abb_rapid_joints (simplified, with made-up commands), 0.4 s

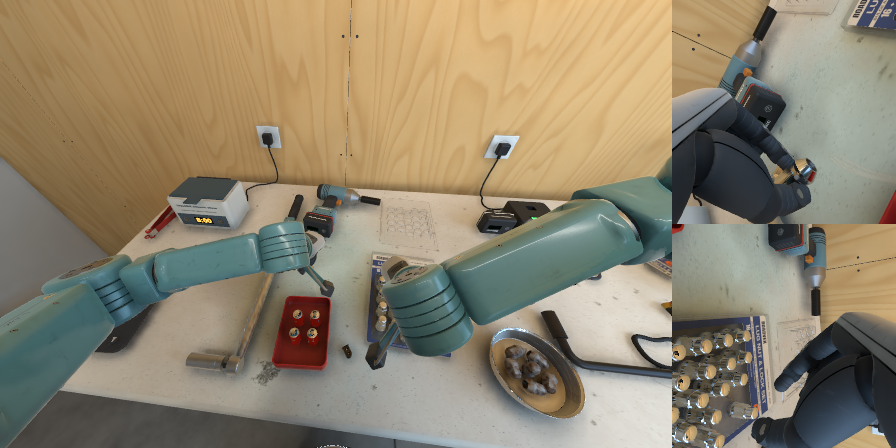R joints 111 21 -110 135 49 -100 81, 430 -114 141, 17 -51 -85, 92 40 -6, 17, tips 15 24 124, 15 69 125, 7 44 72. L joints 69 31 -71 119 26 -97 52, 510 116 90, 6 26 -96, -96 27 1, 5, tips 15 -33 124, 16 -62 125, 7 -45 64. Torso joints 215. Base. Head 6 43. Camera 190 9 534, 73 8 -68, 11 -99 0
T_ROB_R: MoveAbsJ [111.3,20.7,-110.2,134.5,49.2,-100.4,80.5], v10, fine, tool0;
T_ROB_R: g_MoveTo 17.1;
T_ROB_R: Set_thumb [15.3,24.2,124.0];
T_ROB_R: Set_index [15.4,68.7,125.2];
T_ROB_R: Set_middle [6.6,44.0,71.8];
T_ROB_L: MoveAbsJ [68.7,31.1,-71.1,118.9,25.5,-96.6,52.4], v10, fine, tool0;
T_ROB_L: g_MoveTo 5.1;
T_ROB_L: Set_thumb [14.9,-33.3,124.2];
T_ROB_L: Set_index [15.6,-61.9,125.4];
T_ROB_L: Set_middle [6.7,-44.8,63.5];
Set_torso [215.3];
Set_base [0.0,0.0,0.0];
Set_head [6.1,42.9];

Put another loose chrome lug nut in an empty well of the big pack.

T_ROB_R: MoveAbsJ [118.2,25.7,-97.6,119.4,70.5,-86.2,48.3], v300, fine, tool0;
T_ROB_R: g_MoveTo 17.0;
T_ROB_R: Set_thumb [15.6,24.7,124.0];
T_ROB_R: Set_index [15.3,69.1,125.2];
T_ROB_R: Set_middle [6.6,44.1,73.5];
T_ROB_L: MoveAbsJ [72.9,25.3,-79.9,119.3,16.6,-98.2,44.4], v100, fine, tool0;
T_ROB_L: g_MoveTo 0.0;
T_ROB_L: Set_thumb [16.9,-49.7,118.8];
T_ROB_L: Set_index [18.2,-45.5,119.5];
T_ROB_L: Set_middle [6.7,-44.8,63.4];
Set_base [-0.1,-0.2,0.0];
